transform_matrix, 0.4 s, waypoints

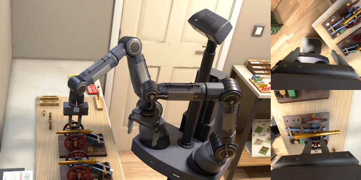R 370 -423 123, 0 0 -100, 71 -70 0, 29. L 372 -65 251, 0 0 -100, 0 -100 0, 110. Base. Camera 1512 482 1208, -76 -41 -50, -54 83 14
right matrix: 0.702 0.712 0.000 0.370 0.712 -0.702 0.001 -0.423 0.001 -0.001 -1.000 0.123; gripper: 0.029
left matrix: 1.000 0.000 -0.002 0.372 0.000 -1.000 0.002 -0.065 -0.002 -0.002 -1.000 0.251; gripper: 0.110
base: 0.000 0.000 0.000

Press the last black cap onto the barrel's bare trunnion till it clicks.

right matrix: 0.702 0.712 0.000 0.370 0.712 -0.702 0.001 -0.424 0.001 -0.001 -1.000 0.119; gripper: 0.000
left matrix: 1.000 0.000 -0.001 0.372 0.000 -1.000 0.001 -0.065 -0.001 -0.001 -1.000 0.251
